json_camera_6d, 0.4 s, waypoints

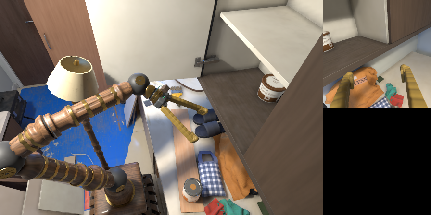R 167 77 901, 83 55 11, -38 70 -60, 140. Camera 1325, 1 -66 -75
{"arm": {"position": [0.167, 0.077, 0.901], "rotation": [0.409, -0.457, -0.790, -0.384, 0.699, -0.603], "gripper": 0.140}}

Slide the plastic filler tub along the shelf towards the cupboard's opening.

{"arm": {"position": [0.213, -0.011, 0.893], "rotation": [0.436, -0.531, -0.727, -0.154, 0.751, -0.642], "gripper": 0.140}}
